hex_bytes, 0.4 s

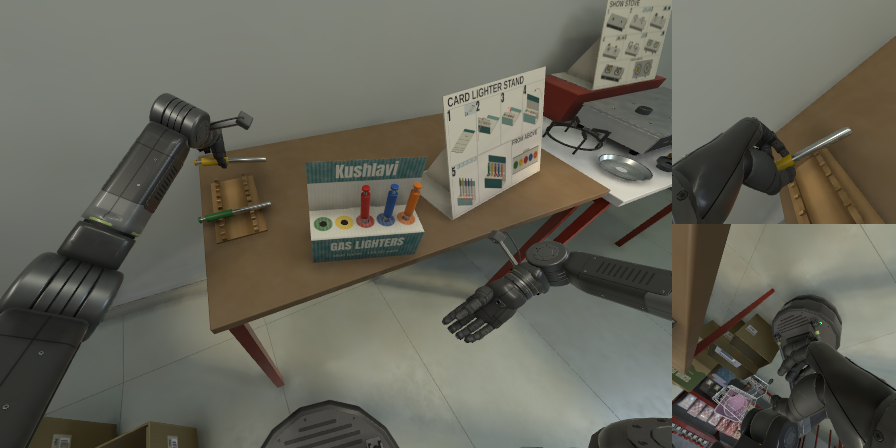R 258 512 198, -87 -8 -49, -10 99 1, 29, tips 15 25 125, 21 69 126, 4 69 125, -13 69 121, -27 72 109. L -282 388 558, -4 98 19, 28 19 -94, 6, tips 15 -31 124, 16 -60 125, 6 -44 67, -9 -40 60, -21 -39 54. Base. Camera 490, 2 75 66, 100 -3 0

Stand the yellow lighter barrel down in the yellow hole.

7FD7FD805800800800B0F8008008008008008008008008008008008008008008009F0B654B6BFB683BCBFFF8008008008008008008027FD7CA7F47EB7D97F97EF7E2800800800
